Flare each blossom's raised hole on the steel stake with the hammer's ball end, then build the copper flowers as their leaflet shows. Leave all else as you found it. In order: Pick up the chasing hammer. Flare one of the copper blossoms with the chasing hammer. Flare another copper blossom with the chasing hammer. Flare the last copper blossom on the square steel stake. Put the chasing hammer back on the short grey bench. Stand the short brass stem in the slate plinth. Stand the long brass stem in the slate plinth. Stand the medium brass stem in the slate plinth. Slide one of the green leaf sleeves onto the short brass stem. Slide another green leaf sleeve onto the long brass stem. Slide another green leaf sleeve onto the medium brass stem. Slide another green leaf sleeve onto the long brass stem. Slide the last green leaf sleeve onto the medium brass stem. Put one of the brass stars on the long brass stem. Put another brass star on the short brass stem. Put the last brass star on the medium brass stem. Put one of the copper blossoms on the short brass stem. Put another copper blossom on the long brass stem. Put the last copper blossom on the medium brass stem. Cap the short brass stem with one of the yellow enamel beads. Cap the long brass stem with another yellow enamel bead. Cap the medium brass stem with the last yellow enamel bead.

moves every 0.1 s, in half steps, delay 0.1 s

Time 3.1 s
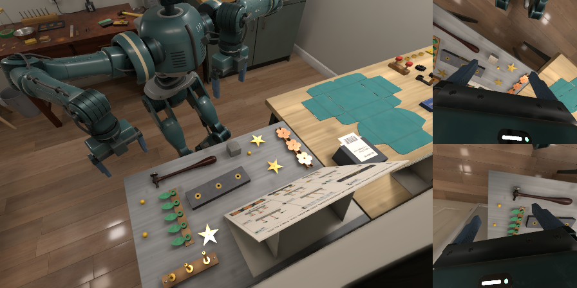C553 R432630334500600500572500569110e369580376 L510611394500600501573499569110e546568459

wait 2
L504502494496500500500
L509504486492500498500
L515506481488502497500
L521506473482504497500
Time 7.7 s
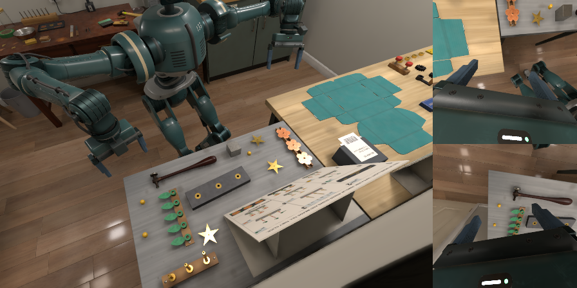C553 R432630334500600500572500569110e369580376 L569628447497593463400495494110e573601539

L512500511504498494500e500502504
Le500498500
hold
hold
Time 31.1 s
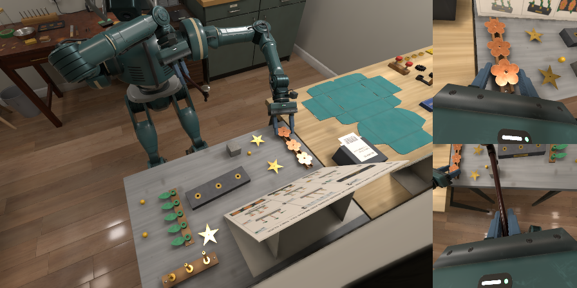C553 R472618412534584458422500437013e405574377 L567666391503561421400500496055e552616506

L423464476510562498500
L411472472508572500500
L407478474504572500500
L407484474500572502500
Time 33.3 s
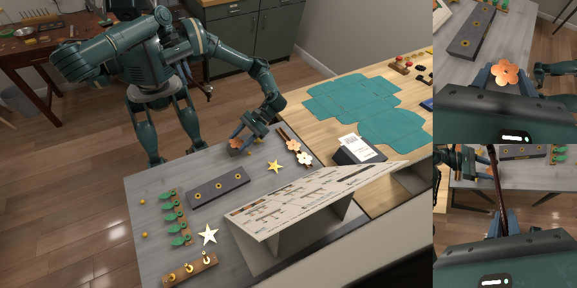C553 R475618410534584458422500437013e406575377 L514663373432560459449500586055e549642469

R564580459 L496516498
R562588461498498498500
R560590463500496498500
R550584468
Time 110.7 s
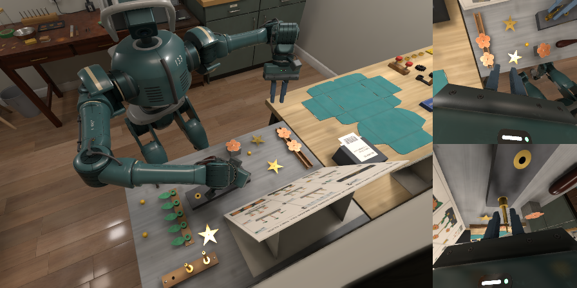C553 R518661344534579551416500555022e424609319 L553629395499594466400500503022e563606483

R494488492
R491478486
R485468477498498500513
R478458463488486493500
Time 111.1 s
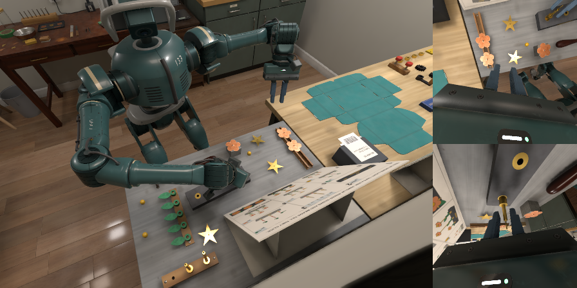C553 R516657341534579551416501555023e422607318 L553629395499594466400500503022e563606483

R472454451475470485500e476466497
R474468449461452478500
R480486455449438474500
R484496459445430475500
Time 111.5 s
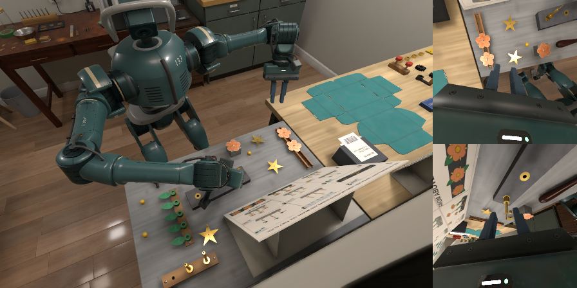C553 R511650332532584543408518534035e419602318 L553629395499594466400500503022e563607483

R484498459447428480500
R482498457447426483500
R482500457447424487500
R482500457450424494500
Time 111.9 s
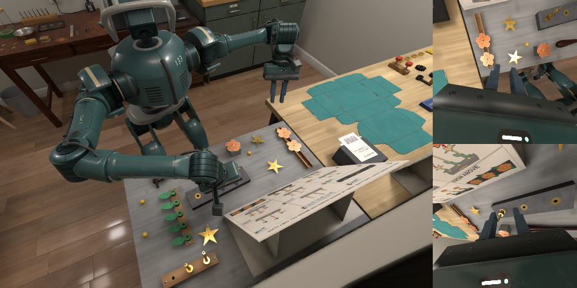C553 R507649321528594521414534462035e417599318 L553629395499594466400500503022e563607483

R482502457450422498500
R484502457452422502500
R484502457454422508500e498482504
R484502457455420512500
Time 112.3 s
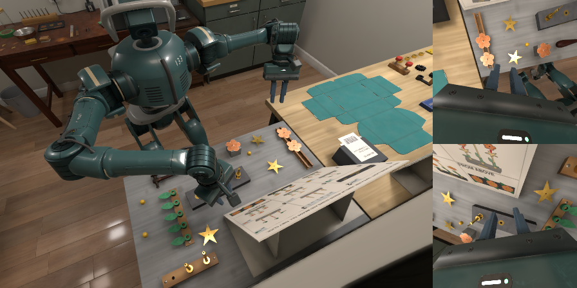C553 R503649312522598500453510412035e416596318 L553629395499594466400500503022e563607483

R482500457455420516500
R482502459457422520500
R482502457459422524500
R484504457461422530500
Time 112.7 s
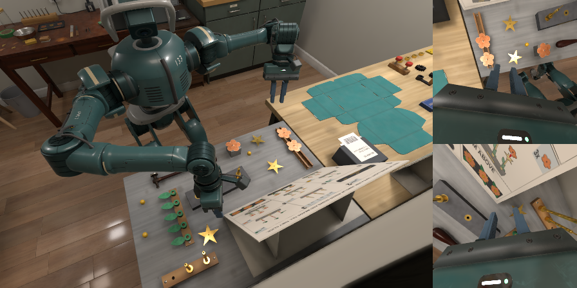C553 R499649302515597479513477404035e416594318 L553629395499594466400500503022e563607483

R484504457462422534500
R484504459464424538500
R484504459466426542500e508484506
R484504457468428549500e510482508
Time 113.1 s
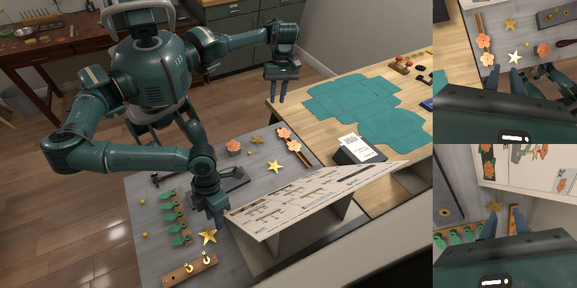C553 R496650293507591459571466438035e417591319 L553629395499594466400500503022e563607483

R484504457470432551500
R484508457474440549500
R484510457478450543500
R490512465487468527500
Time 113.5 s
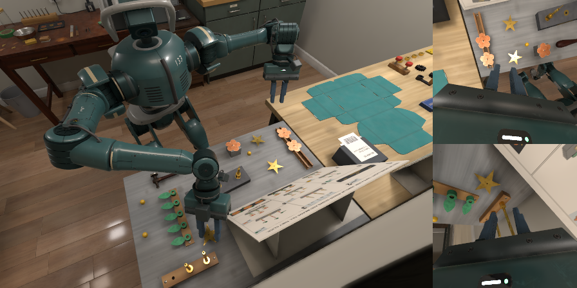C553 R492651285500583444597487481035e419590320 L553629395499594466400500503022e563607483

R495512478495486512500
R497510488498496504500
R498506494
R500502498500500500500
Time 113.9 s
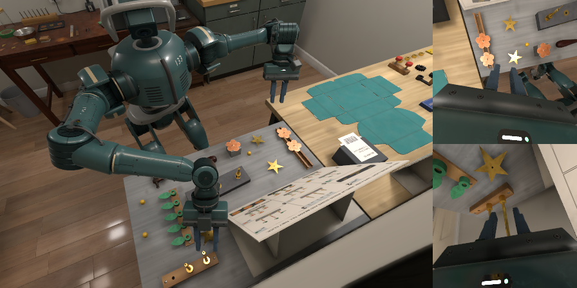C553 R491654279498579439600500497035e419591320 L553629395499594466400500503022e563607483

R500502498
hold
hold
hold
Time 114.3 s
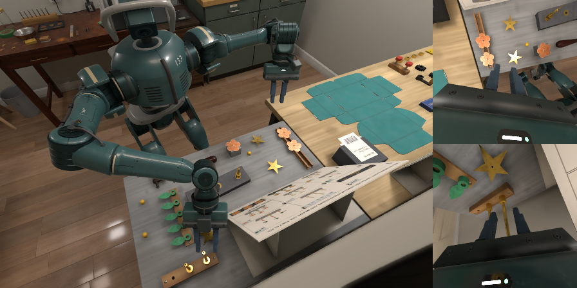C553 R491654279498579438600500497035e419591320 L553629395499594466400500503022e563607483

R498506494500500502487
R497512486
R497524476
R495532472
R497528476
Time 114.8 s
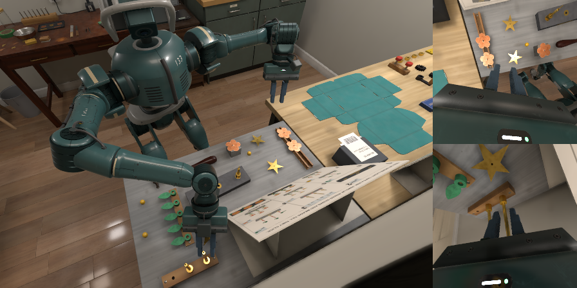C553 R490657276498579439600501497022e420593320 L553629395499594466400500503022e563607483

R499516486
R500508494
R500506496498498500478
hold
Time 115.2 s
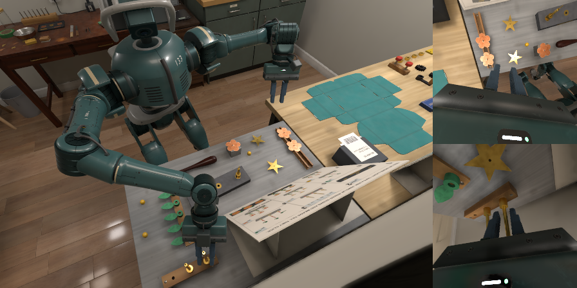C553 R490661272498579438600501497022e420596319 L553629395499594466400500503022e563607483

R500502500500500500500
R500500500
hold
hold
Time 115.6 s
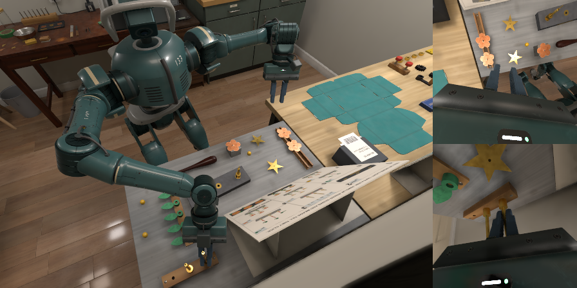C553 R490662272498578438600501498007e420596319 L553629395499594466400500503022e563607483

R500498500
R500494500
R500484500
R500466504
R503452516502494500500
R509450555508470502500
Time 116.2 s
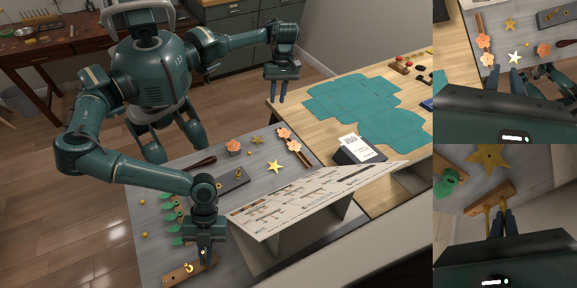C553 R490657272498579438600500498007e419593319 L553629395499594466400500503022e563607483

R516456591512446505500
R521470611512432505500
R523482615510424502500
R523490617506422500500e448492496
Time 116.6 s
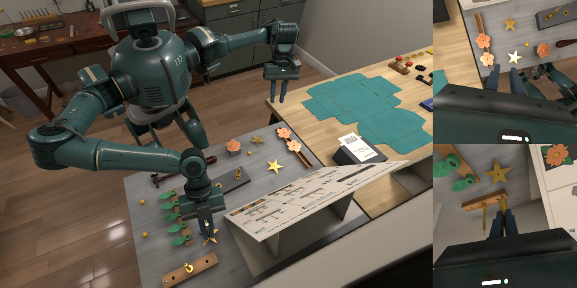C553 R493649289517583447595502533007e410588319 L553629395499594466400500503022e563607483

R522494619502420496500e458494498
R522500619498420492500
R521508615494426490500
R517520603494442492500
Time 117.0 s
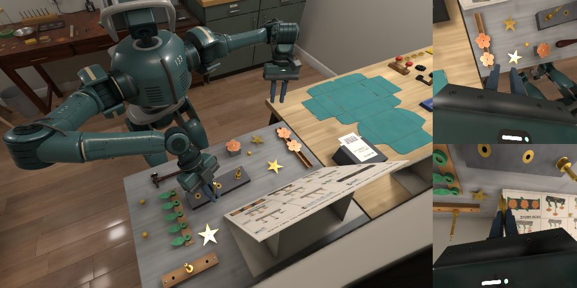C553 R499648318548582470554499584007e399588318 L553629395499594466400500503022e563607483

R512528583494460492500
R508530546496480496500
R501526516500494498500
R500516502
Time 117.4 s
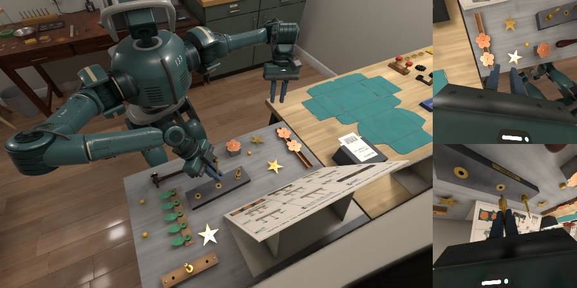C553 R501653332558579480532501595007e400591317 L553629395499594466400500503022e563607483

R500508500
hold
R500502500
hold
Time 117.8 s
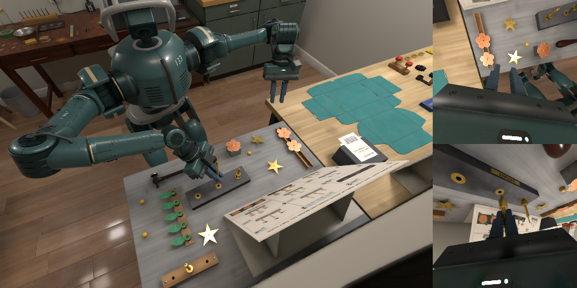C553 R501655333558579481531500595007e401593317 L553629395499594466400500503022e563607483

hold
hold
R500504496
R500510494
R500512496
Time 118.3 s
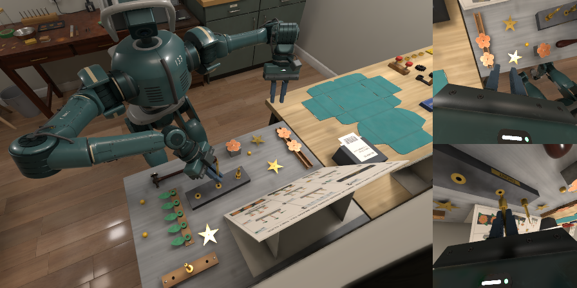C553 R501656332558579481531500595007e401593316 L553629395499594466400500503022e563607483

R500508498
R500508500
R500508500
R500508500
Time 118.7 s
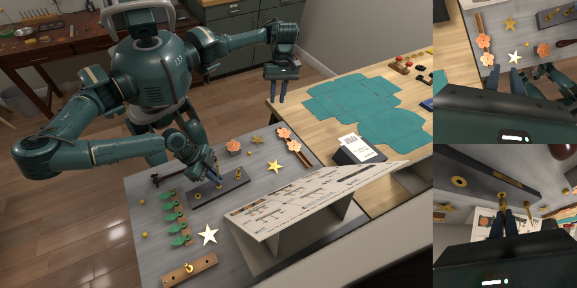C553 R501658332558579481531500595007e401594316 L553629395499594466400500503022e563607483

R498508500
R498504500
hold
hold
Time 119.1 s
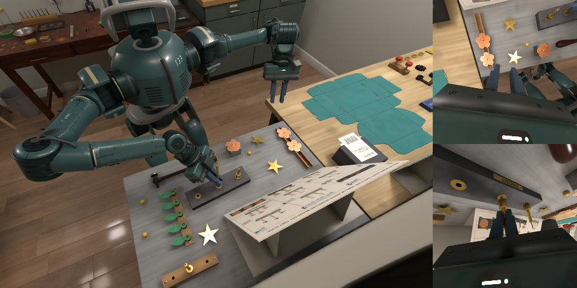C553 R501659332559579481531500595007e401595316 L553629395499594466400500503022e563607483

R498508500
R498516500
R500518500
R498518500
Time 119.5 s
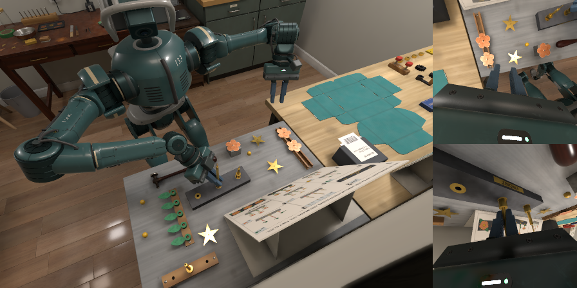C553 R501661332559578481531500595007e401596316 L553629395499594466400500503022e563606483

R498524500
R498530500
R498530500
R496528500
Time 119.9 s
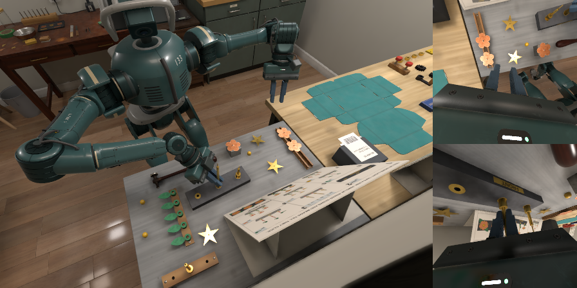C553 R501661332560577480531500595007e401597316 L553628396499594465400500503022e563606483

R496522500
R496514500502500506500e508494502
hold
R496512500
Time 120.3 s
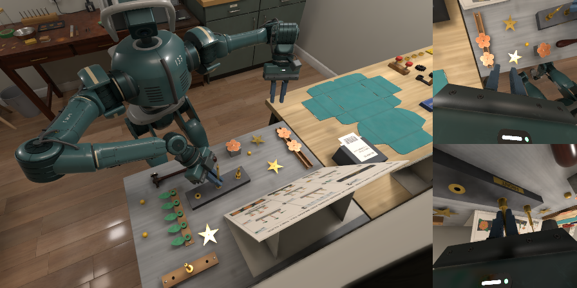C553 R501661332560578480531501595007e401596316 L553629395499594466400500503022e563607483

hold
hold
R496504500
R496496500
R498494500
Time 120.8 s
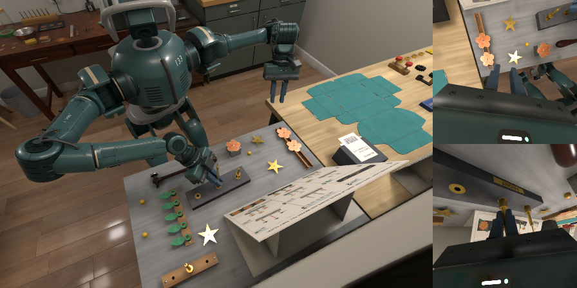C553 R501661332559578481531500595007e401596316 L553629395499594466400500503022e563607483

hold
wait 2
R498496500
R498498500500500500515
hold
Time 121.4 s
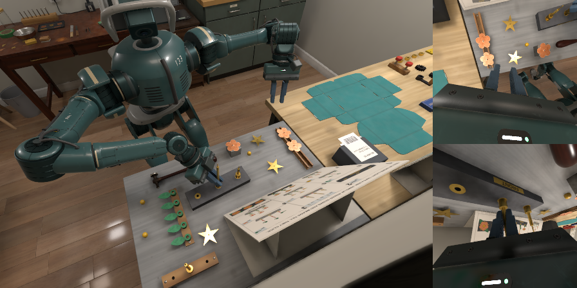C553 R501661332558579481531500595007e401596316 L553629395499594466400500503022e563607483

hold
hold
hold
R496496502
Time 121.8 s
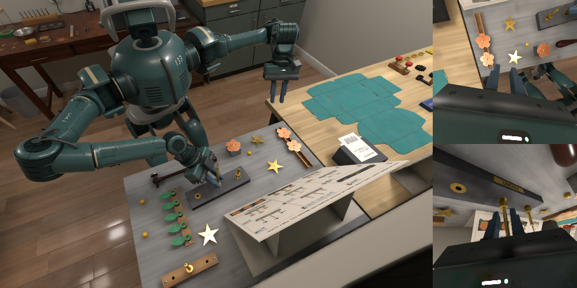C553 R501661332558579481531500595022e401595316 L553629395499594466400500503022e563607483

R492488504
R484476505
R471466511500502500513
R453450520500506502500
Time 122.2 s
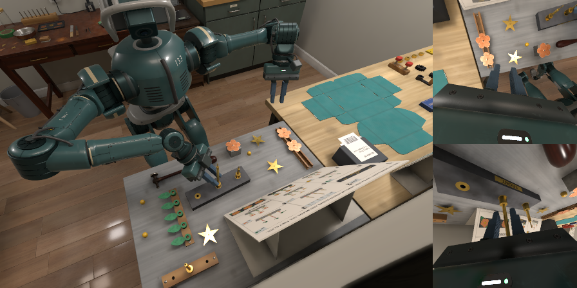C553 R497656333558579480531500595027e397593317 L553629395499594466400500503022e563607483

R435438521502514504500
R423442484504530504500e435466517
R419454438506546506500
R435474401506554506500
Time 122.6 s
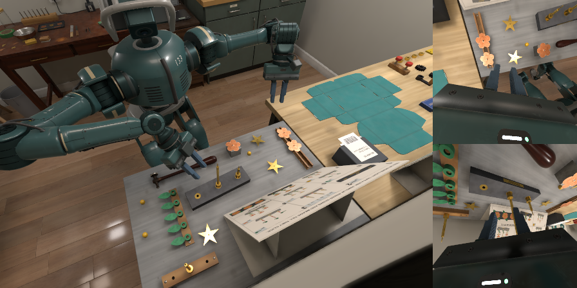C553 R483645332553580472547500588035e387587319 L553628395499594465400500503022e563606483

R454492378502558506500
R470506368500558504500
R480516367498556502500e516504495
R492526367496556500500e538504492
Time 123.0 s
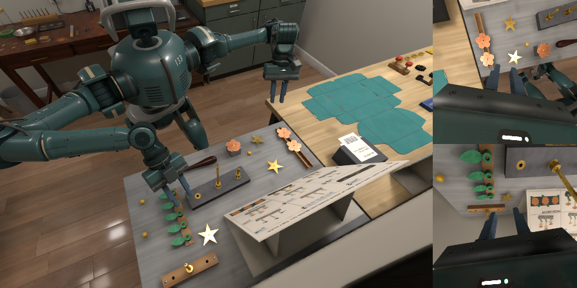C553 R473644302532582453582501557035e382588320 L553629395499594466400500503022e563606483

R504532374494556498500e555508489
R515536389492546496500
R520536409492532496500
R519528441494518498500
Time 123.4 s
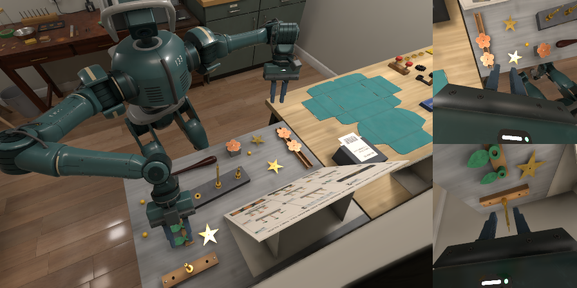C553 R475650280517580442596500529035e391590318 L553629395499594466400500503022e563607483

R513516469
R509508486
R504504492500500500500
hold
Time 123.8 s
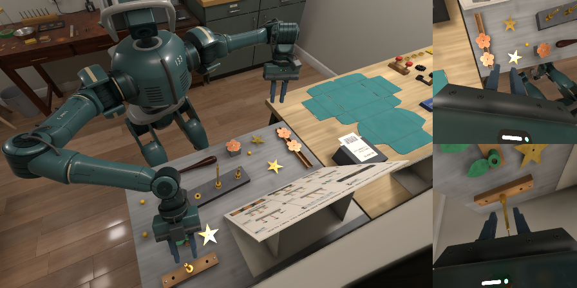C553 R478653274514579440597500524035e397593317 L553629395499594466400500503022e563607483

R502502498
hold
hold
hold
R500508494500500500487
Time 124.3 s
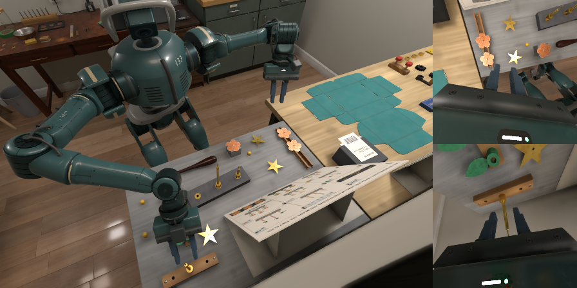C553 R478654273514579440597500524035e397593317 L553629395499594466400500503022e563607483

R501516488
R503528478500502500500
R505534474
R505528480
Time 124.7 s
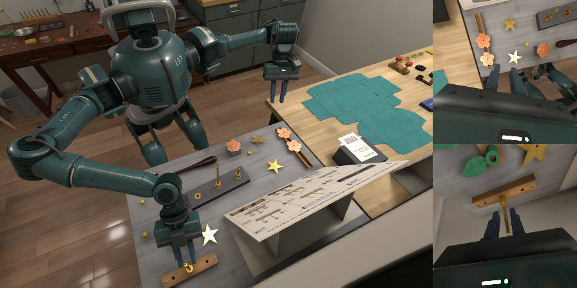C553 R478658270514579440597500523022e400596316 L553629395499594466400500503022e563607483

R503516488
R500508492
R500506494500500498478
hold
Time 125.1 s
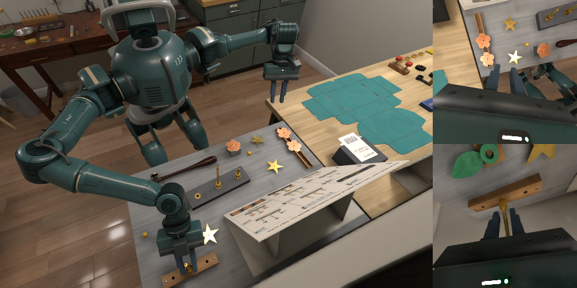C553 R479662267514579440597500523022e400597316 L553629395499594466400500503022e563607483

R500500500
hold
R500498500
R500492500
